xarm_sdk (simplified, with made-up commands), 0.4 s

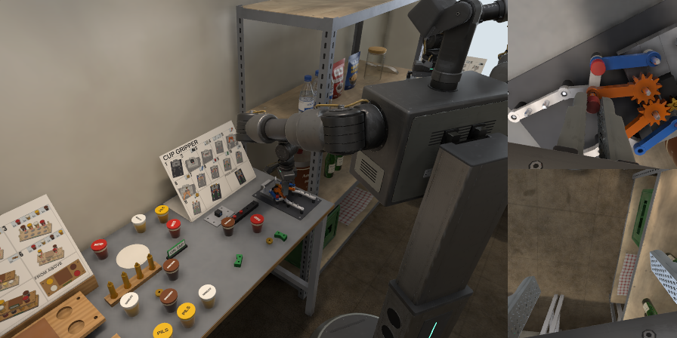R 399 -301 477, 0 0 -100, 63 78 0, 110. L 509 204 69, 0 0 -100, 99 -15 0, 13. Base. Camera -588 713 983, 79 -27 -55, -33 -95 -1
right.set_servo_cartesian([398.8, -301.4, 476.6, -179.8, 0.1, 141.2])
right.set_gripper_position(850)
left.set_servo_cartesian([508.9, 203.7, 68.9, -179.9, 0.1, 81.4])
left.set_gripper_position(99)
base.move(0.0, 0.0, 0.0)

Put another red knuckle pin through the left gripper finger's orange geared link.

right.set_servo_cartesian([398.9, -301.2, 476.6, -179.8, 0.1, 141.2])
left.set_servo_cartesian([510.4, 202.9, 59.3, -179.9, 0.2, 81.4])
left.set_gripper_position(53)
